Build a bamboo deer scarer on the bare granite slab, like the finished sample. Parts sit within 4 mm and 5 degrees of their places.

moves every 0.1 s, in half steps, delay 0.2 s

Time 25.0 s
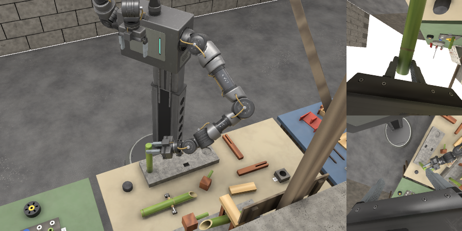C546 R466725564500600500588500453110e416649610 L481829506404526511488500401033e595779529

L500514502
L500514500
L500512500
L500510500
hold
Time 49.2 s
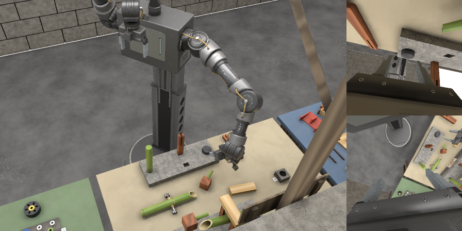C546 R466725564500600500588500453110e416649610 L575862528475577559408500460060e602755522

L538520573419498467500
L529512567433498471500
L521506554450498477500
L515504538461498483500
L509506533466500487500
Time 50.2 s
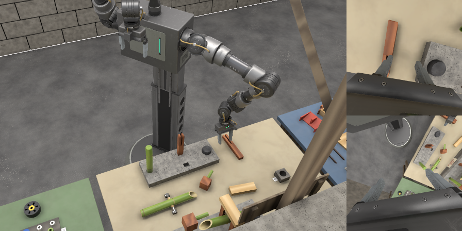C546 R466725564500600500588500453110e416649610 L590868552512596473409500458060e621755543

L504504512485500494500e491562519
L501502510485500494500e489564524
L503502510487500494500e490560530
L500504512487500496500e496558543
L500504512485500496500e507554564
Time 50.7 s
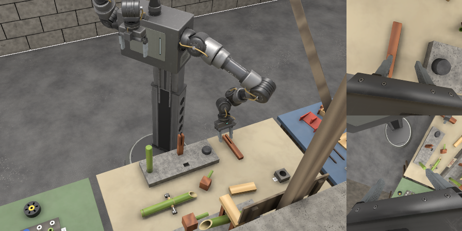C546 R466725564500600500588500453110e416649610 L591869555516592464409500458060e619765547

L502502514485498494500e516548587
L500504516487500496500e523536608
L504504516487500494500e529524623
L513506518481500491500e525524656
L522510529472498486500e510534688
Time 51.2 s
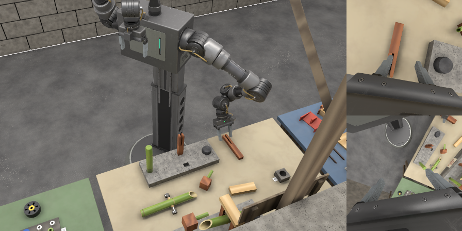C546 R466725564500600500588500453110e416649610 L591869558520587455409499458060e621776563

L530516540466498485500e485542696
L529522532470498486500e477534653
L524528513481500491500e476522590
L512524498e485512538
hold
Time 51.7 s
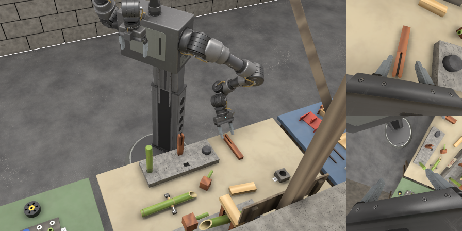C546 R466725565500600500588500453110e416649610 L596872565529574439410500457060e622783602

L500504498500500500500
hold
L498500500
L501506494
L509518477e498502502
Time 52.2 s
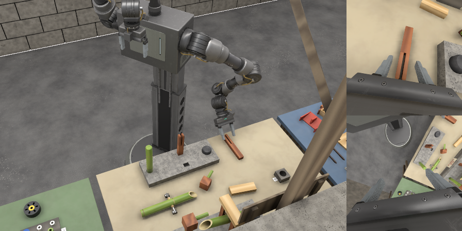C546 R466725564500600500588500453110e416649610 L598876564530571437410500457060e620785606

L517530459e497504494
L518536457500500500500
L513532466
L508518483
hold
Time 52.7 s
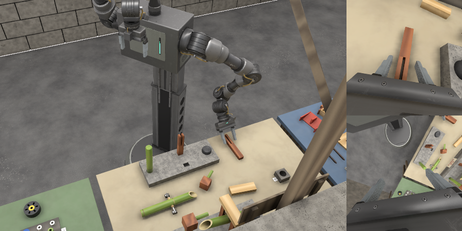C546 R466725564500600500588500453110e416649610 L601881558530571436410500457060e619786604

hold
L500500502500500500460
L500502500500500500460
L500502498500500500460
hold
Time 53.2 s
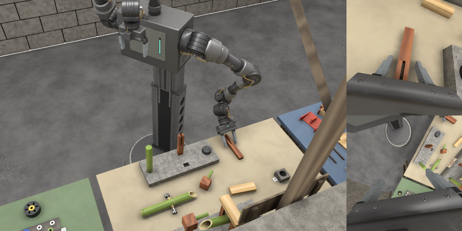C546 R466725565500600500588500453110e416649610 L601883557530571436410500457060e619787604

L500500500500500500471
hold
hold
hold
hold
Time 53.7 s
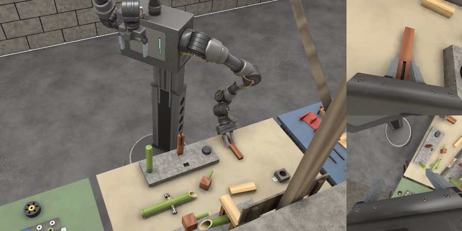C546 R466725565500600500588500453110e416649610 L601883556530571436410500457029e619787604

hold
L500478500
L498454498502500502500
L487422494511500505500
L476406485522502511500
L463410479532502516500
L454426474537502517500
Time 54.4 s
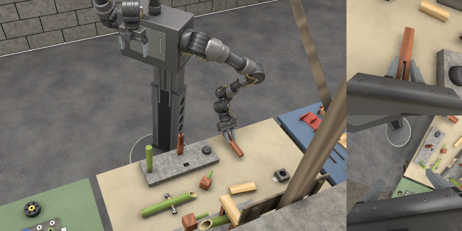C546 R466725565500600500588500453110e416649610 L600873556529574439410500457029e623781602

L448438471539500519500e524386337
L450450475535502517500
L457462480530502514500
L459472481526502511500
L463474483526500511500
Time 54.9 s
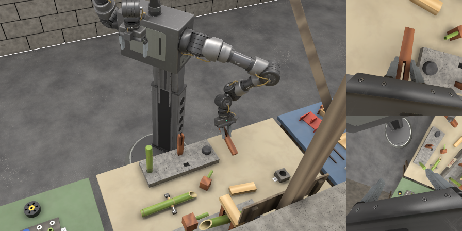C546 R466725564500600500588500453110e416649610 L589858550516591462409499458029e632757571

L467472482526500511500
L469472482526500511500
L463474477528500510500
L456474472532498512500
L451472468534498511500
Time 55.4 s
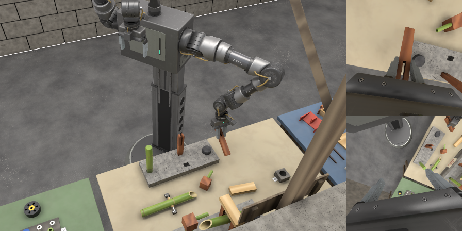C546 R466725564500600500588500453110e416649610 L579851544506598483409498460029e625739545

L447472465536500511500
L431470457541500517500e480594501
L418466449549500519500e459612479
L415466451549500519500e443590453
L422474458543502518500e439550436
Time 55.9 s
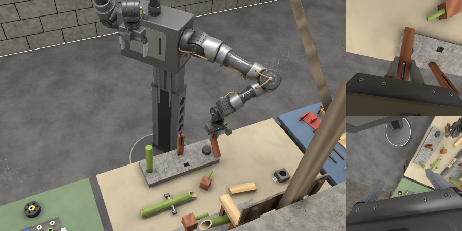C546 R466725565500600500588500453110e416649610 L566845537495599510409499459029e624750546

L432480463534502515500e442510429
L438482462532500514500e444492429
L432486459534500515500e431492423
L423492452541500519500e409496414
L420504448541502519500e391502412
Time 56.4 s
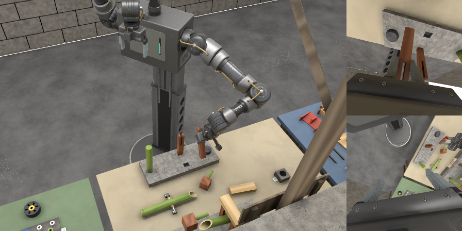C546 R466725564500600500588500453110e416649610 L549839527482589542409500460029e610761532

L429526451532502514500e388508422
L446544463521500509500e401514441
L471548480513500504500e429514465
L491536491e459508483
L500522500e485504494
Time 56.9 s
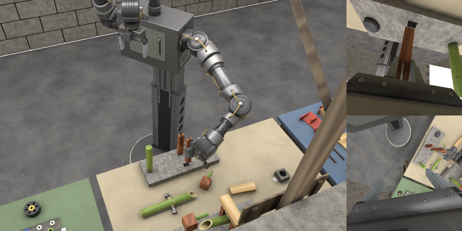C546 R466725564500600500588500453110e416649610 L533844517473572564408500460029e587762514

hold
hold
hold
hold
hold
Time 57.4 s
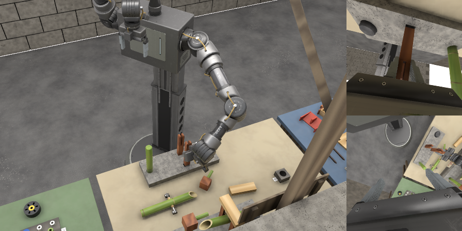C546 R466725565500600500588500453110e416649610 L533848516472571565408500461029e581763512

hold
L500504502500498502500
L500508502
L500512502500498502500e498500498
L498512500e494498497
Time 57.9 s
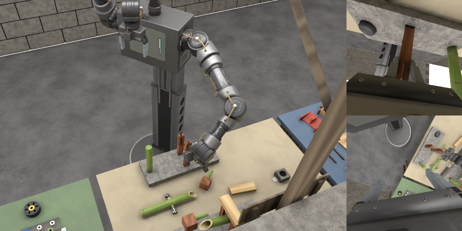C546 R466725565500600500588500453110e416649610 L533849516472571565408500460029e582763512

L498512500e494498497
L498512502e494502497
L500512502e494502497
L500512500e494500497
L500514500
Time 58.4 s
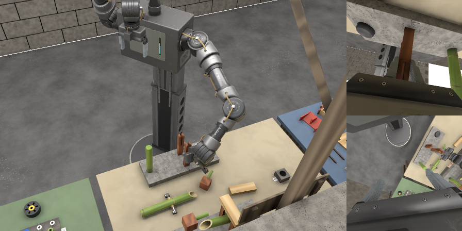C546 R466725564500600500588500453110e416649610 L533852517471571565409499460029e581763511

L500514500
L500512500
L500512500
L500512500
L500512500
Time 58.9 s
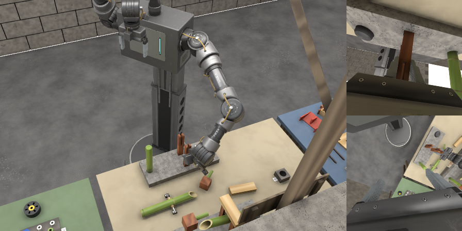C546 R466725564500600500588500453110e416649610 L533855517471571565409499460029e579764511

L500512500
L500510502
hold
hold
hold
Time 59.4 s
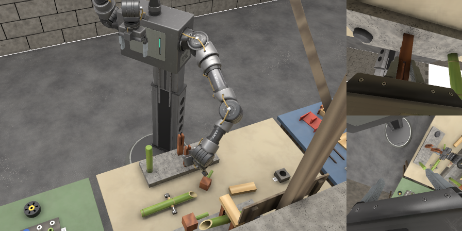C546 R466725565500600500588500453110e416649610 L533857517471570565409499460029e577766511

hold
L500500500
hold
hold
hold
L500500500500500500521
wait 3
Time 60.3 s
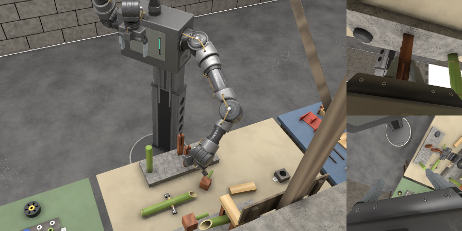C546 R466725565500600500588500453110e416649610 L533857517471570565409499460029e577766511

L500498498
L506488487
L513474474e494470487
L516464455496508499500e476452473
L516464441490520497500e452442462
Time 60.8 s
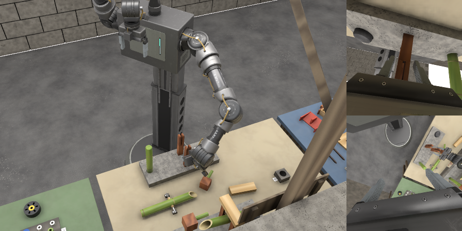C546 R466725565500600500588500453110e416649610 L533857516471570565409499460050e577765511

L511478434481540495500e424446460
L507496434473556494518e412456464
L501510431467568494500
L498516428463574497500
L496522426460578501500
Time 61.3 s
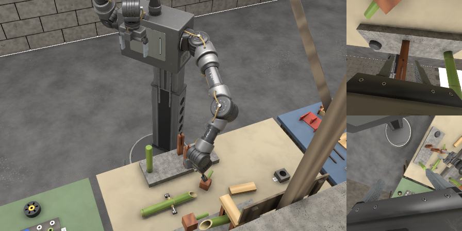C546 R466725564500600500588500453110e416649610 L536851503486578561402498481053e565754503

L492526426461578507500
L488530427461578513500e483492496
L484532428464578517500e504510501
L484536429467578523500
L481540434469576526500
